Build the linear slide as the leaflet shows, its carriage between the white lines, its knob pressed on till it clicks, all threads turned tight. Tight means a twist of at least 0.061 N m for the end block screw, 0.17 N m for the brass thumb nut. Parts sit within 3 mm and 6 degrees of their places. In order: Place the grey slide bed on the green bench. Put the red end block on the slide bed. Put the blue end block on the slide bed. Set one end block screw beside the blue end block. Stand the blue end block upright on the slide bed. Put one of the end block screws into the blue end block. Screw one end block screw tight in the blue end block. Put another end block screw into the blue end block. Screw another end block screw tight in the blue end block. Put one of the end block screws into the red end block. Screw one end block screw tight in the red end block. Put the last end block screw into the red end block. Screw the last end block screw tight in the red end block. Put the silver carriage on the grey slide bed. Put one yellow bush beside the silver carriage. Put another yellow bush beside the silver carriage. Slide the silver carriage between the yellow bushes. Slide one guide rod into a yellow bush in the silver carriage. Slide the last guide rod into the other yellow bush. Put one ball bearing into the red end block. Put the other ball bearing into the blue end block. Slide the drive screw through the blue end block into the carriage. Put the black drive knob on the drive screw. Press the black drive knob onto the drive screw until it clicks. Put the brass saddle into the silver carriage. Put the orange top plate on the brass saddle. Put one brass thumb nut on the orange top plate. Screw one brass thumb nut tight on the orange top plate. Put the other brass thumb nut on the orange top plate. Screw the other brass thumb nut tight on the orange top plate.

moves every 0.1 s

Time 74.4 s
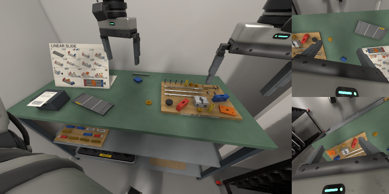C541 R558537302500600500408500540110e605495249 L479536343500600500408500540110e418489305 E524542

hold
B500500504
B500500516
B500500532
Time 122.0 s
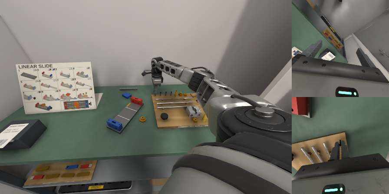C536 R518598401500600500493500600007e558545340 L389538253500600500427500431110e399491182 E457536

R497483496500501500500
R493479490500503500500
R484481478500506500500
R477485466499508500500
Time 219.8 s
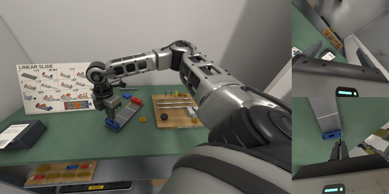C536 R462585327500600500587500450007e532521342 L389539253500600500427500431110e399491182 E457536

R503501505
R503501505
R503502505500501499500
R502503505
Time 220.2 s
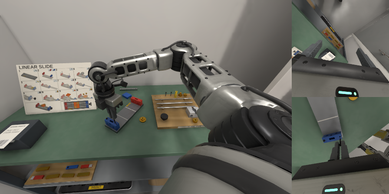C536 R463586329502600500586499449007e533522342 L389539253500600500427500431110e399491182 E457536

R501504503
R501504502
R501505501
R500505500
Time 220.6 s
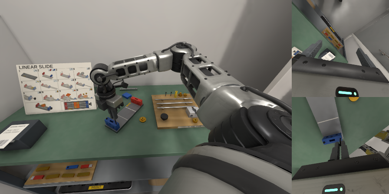C536 R464588330502600500586499449007e533522342 L389539253500600500427500431110e399491182 E457536

R500505500
R500505500
R500506500
R500506500
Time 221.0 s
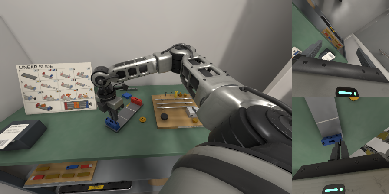C536 R464590330502600500586499449007e533524342 L389539253500600500427500431110e399491182 E457536

R500506500
R499506500
R499505500
R500505500
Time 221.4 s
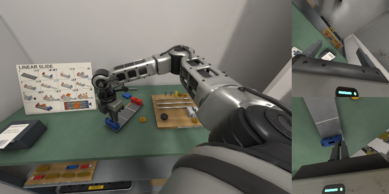C536 R464593330502600500586498449007e532525343 L389539253500600500427500431110e399491182 E457536

R500506500
R500506500
R500506500
R500505500
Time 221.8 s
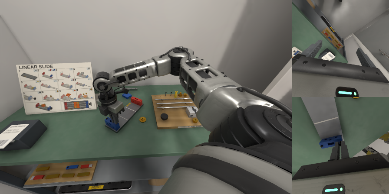C536 R464595330502600500586499449007e532526343 L389539253500600500427500431110e399491182 E457536

R500505500
R500506500
R500506500
R500506500
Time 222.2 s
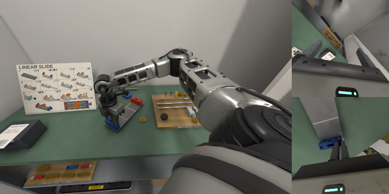C536 R464598330502600500586499449007e532527343 L389539253500600500427500431110e399491182 E457536

R500505500
R499503500
hold
hold
R500500500
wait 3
R500500500500500500510
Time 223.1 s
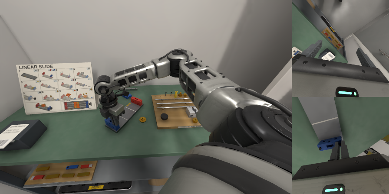C536 R464598330502600500586499449007e532528343 L389539253500600500427500431110e399491182 E457536

R500500500500500500509
hold
hold
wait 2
R499501500500476500500
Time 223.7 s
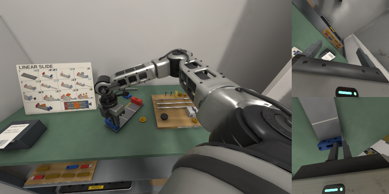C536 R464598330502600500588499453016e532528343 L389539253500600500427500431110e399491182 E457536

R499501500500452500500
R500501500499443500500
R500501500499442500500
R500501500499443500500e500500500
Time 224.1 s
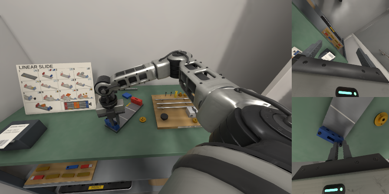C536 R463599330501600501593499535016e532529343 L389539253500600500427500431110e399491182 E457536

R500501499499443500500
R500501499499442500500
R501501499499442500500
R501501500499443500500e501498500
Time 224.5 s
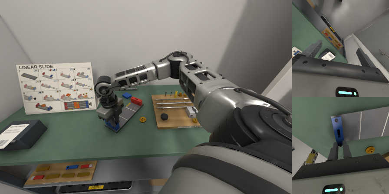C536 R463599330501600500534500594016e532529343 L389539253500600500427500431110e399491182 E457536

R500501500500443500500
R500501499500443500500
R500501499499443499500
R500501501500443500500
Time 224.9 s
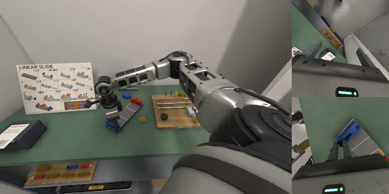C536 R463599330501600500451500587016e532529343 L389539253500600500427500431110e399491182 E457536

R500501500500442500500
R500501499500442500500e501498500
R500501500499443500500
R500501501499443500500
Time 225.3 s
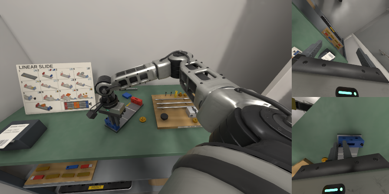C536 R463599330500600500402500518016e533529343 L389539253500600500427500431110e399491182 E457536

R500501500500443500500
R500501500500442500500
R500501500500446500484e500500500
R500501501500467500500
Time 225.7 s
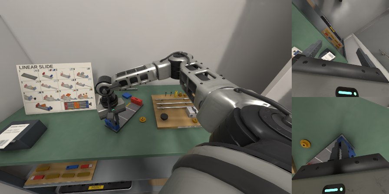C536 R464599330500600500418500443007e533530343 L389539253500600500427500432110e399491182 E457536

R499501500500488500500
hold
R499501500500504500500
R499501500500525500500
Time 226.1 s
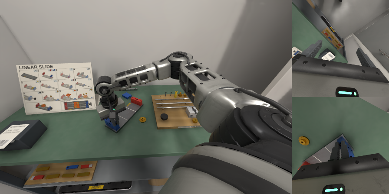C536 R464599330500600500417500444007e533530343 L389539253500600500427500431110e399491182 E457536

R499501500500546500500
R499501500500556500500e500499500
R499501500500559500500
R499501500500559500500
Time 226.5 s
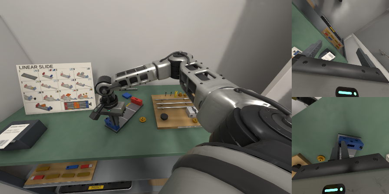C536 R464599330500600500403500523007e533530343 L389539253500600500427500431110e399491182 E457536

R499501500500558500500e500498500
R499501500500558500500
R499501500500558500500
R499501500500558500500
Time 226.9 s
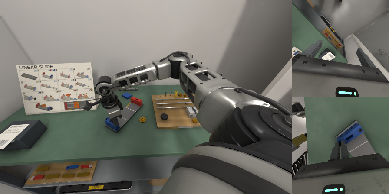C536 R464599330500600500455500589007e533529343 L389539253500600500427500431110e399491182 E457536

R499501500500558500500e500499500
R499501500500558500500
R499501500500557500500
R499501500500557500500e500499500
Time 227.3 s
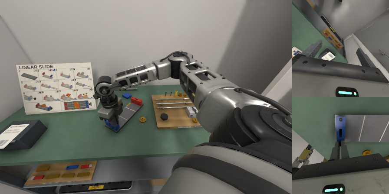C536 R464599330500600500539500592007e533529343 L389539253500600500427500431110e399491182 E457536

R499501500500558500500
R499501500500558500500
R499501500500558500500e500499500
R499501500500557500500
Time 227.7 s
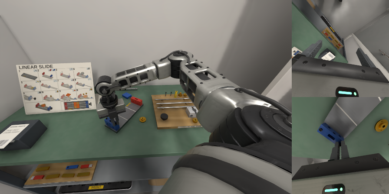C536 R464599330500600500596500529007e533529343 L389539253500600500427500431110e399491182 E457536

R499501500500557500500
R499501500500558500500e500498500
R499501500500558500500
R499501500500557500500
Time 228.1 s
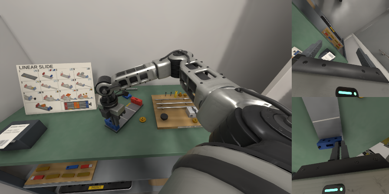C536 R464599330500600500584500446007e532528343 L389539253500600500427500431110e399491182 E457536

R499501500500553500500
R499501500500534500500
hold
R499501500500502500500
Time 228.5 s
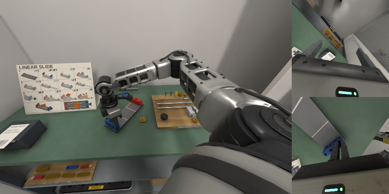C536 R464599330500600500556500417007e533529343 L389539253500600500427500431110e399491182 E457536

hold
hold
R500500500500500500500
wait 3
R500500500500500500510
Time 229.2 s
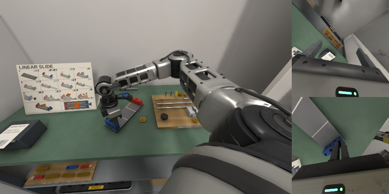C536 R464599330500600500555500417007e533529343 L389539253500600500427500431110e399491182 E457536

R500500500500500500508
hold
hold
R500500500500498500500
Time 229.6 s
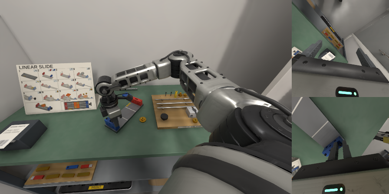C536 R464599330500600500556500417015e533529343 L389539253500600500427500431110e399491182 E457536

R499500500500480500500
R499501500500457500500
R500501500500445500500
R500501500500443500500
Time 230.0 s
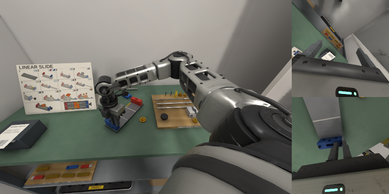C536 R464599330500600500594500466015e533529343 L389539253500600500427500431110e399491182 E457536

R500501500500443500500e500499500
R500501501500442500500
R500501500500442500500
R500501500500443500500
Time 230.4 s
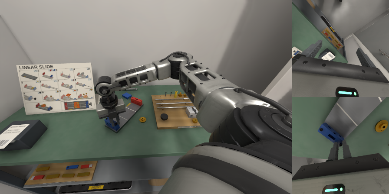C536 R463599330500600500587500550015e533530343 L389539253500600500427500431110e399491182 E457536

R500501500500443500500
R500501500500442500500e501497500
R500501500500442500500
R500501500500442500500
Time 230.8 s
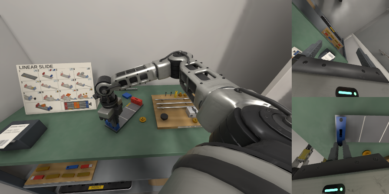C536 R463599330500600500518500598015e533529343 L389539253500600500427500431110e399491182 E457536

R500501500500443500500
R500501500500443500500
R500501500500442500500
R500501501500442500500e501497500
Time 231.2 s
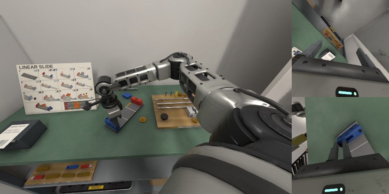C536 R463599330500600500436500577015e533530343 L389539253500600500427500431110e399491182 E457536

R501501501500443500500
R501501500500443500500
R500501500500442500500
R499501501500442500500
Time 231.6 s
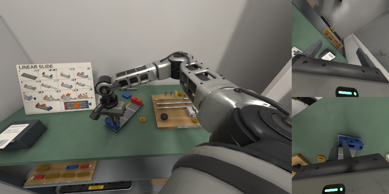C536 R464599330500600500400500501015e533530343 L389539253500600500427500431110e399491182 E457536

R499501501500443500500
R500501500500444500485e500498500
R500501499500462500500
R500501500500485500500
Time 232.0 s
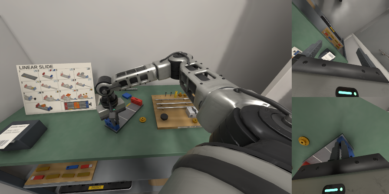C536 R463599330500600500420500440007e533530343 L389539253500600500427500432110e399491182 E457536

hold
R500501500500502500500
R500501500500520500500
R500501500500543500500
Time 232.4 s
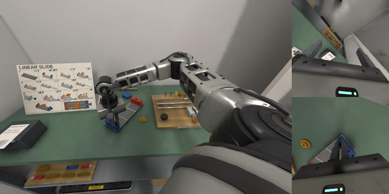C536 R464599330500600500410500456007e533530343 L389539253500600500427500431110e399491182 E457536

R500501499500555500500
R499501499500558500500e500498500
R499501499500558500500
R499501499500558500500
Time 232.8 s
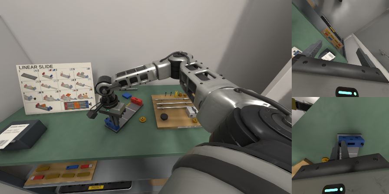C536 R464599330500600500408500539007e533530343 L389539253500600500427500431110e399491182 E457536

R499501500500558500500
R499501500500558500500
R499501500500558500500e500499500
R499501500500559500500
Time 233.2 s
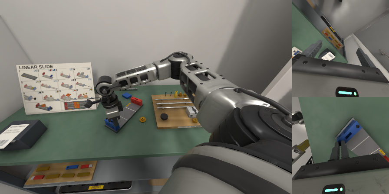C536 R464599330500600500471500596007e533530343 L389539253500600500427500431110e399491182 E457536

R498501500500558500500
R498501500500558500500e500497500
R498501500500558500500
R498501500500558500500
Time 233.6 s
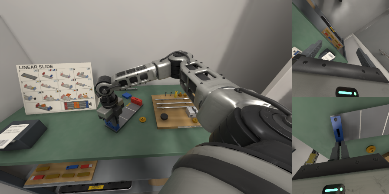C536 R464599330500600500555500584007e533529343 L389539253500600500427500431110e399491182 E457536

R499501501500558500500
R499501501500558500500
R499501501500558500500
R499501501500557500500e500498500
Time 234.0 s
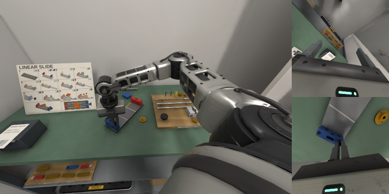C536 R464599330500600500599500512007e533530343 L389539253500600500427500431110e399491182 E457536

R499501501500557500500
R499501501500558500500
R499501501500558500500
R499501501500556500500e500498500
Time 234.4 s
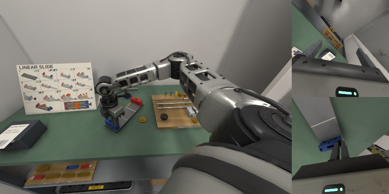C536 R463599330500600500574500432007e533530343 L389539253500600500427500431110e399491182 E457536

R500501501500538500500
R500501501500515500500
hold
hold
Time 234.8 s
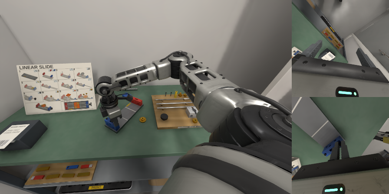C536 R464599330500600500556500417007e533529343 L389540253500600500427500431110e399491182 E457536

R500501501500500500510
R500501501500500500508
R500501500
hold
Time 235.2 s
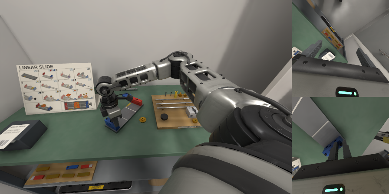C536 R463599330500600500556500417015e533529343 L389540253500600500427500431110e399491182 E457536

R500501500500491500500
R500501500500468500500
R500501500500450500500
R500501500500443500500
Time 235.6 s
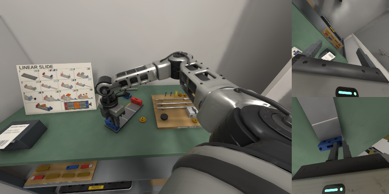C536 R464599330500600500590500456015e533530343 L389540253500600500427500431110e399491182 E457536

R499501499500442500500e500499500
R499501500500443500500
R499501500500443500500
R500501500500442500500
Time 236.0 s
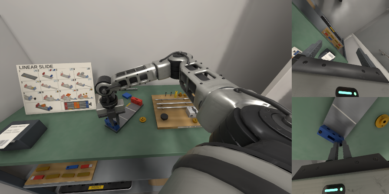C536 R463599330500600500592500540015e533530343 L389539253500600500427500431110e399491182 E457536

R501501500500442500500e501499500
R501501500500442500500
R500501500500442500500
R500501500500443500500
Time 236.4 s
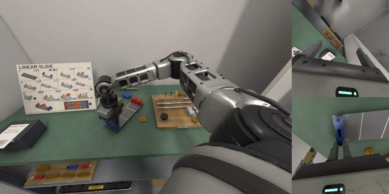C536 R463599330500600500528500596015e533530343 L389539253500600500427500431110e399491182 E457536

R500501500500443500500e500499500
R500501500500443500500
R500501500500442500500
R500501501500442500500
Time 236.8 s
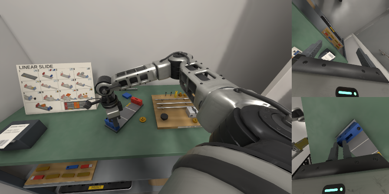C536 R464599330500600500445500583015e533530343 L389539253500600500427500431110e399491182 E457536

R500501501500443500500
R500501500500443500500e500499500
R500501500500442500500
R499501500500442500500
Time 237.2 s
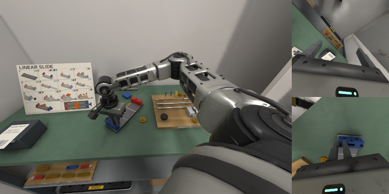C536 R463599330500600500401500512015e533530343 L389539253500600500427500431110e399491182 E457536

R500501501500443500500
R500501501500443500500e501497500
R500501500500451500485
R500501500500473500500
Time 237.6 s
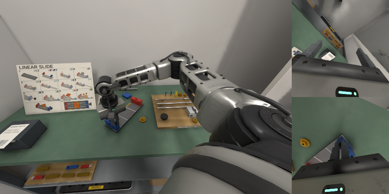C536 R464599330500600500419500441007e533530343 L389539253500600500427500431110e399491182 E457536

hold
hold
R499501501500509500500
R499501501500532500500
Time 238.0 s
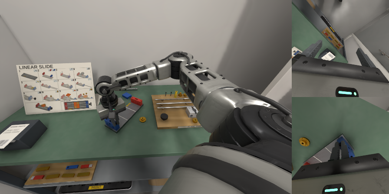C536 R464599330500600500415500448007e533530343 L389539253500600500427500431110e399491182 E457536

R499501501500551500500
R499501501500557500500
R499501501500558500500
R499501501500559500500e500498500
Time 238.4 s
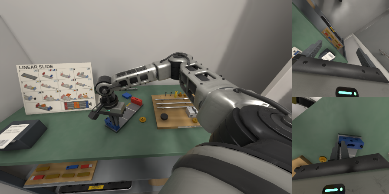C536 R464599330500600500404500529007e533531343 L389539253500600500427500431110e399491182 E457536

R499501501500558500500
R499501501500558500500
R499501501500558500500
R499501501500558500500e500499500
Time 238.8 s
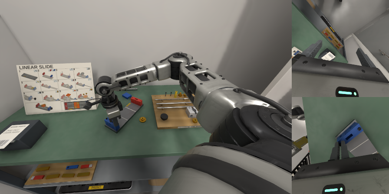C536 R463599330500600500461500592007e533530343 L389539253500600500427500431110e399491182 E457536

R500501500500558500500
R500501500500558500500
R500501500500557500500e500499500
R500501500500557500500
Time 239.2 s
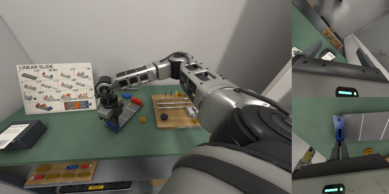C536 R464599330500600500545500589007e533530343 L389539253500600500427500431110e399491182 E457536

R500501500500558500500
R499501500500558500500e500499500
R499501500500558500500
R499501500500557500500
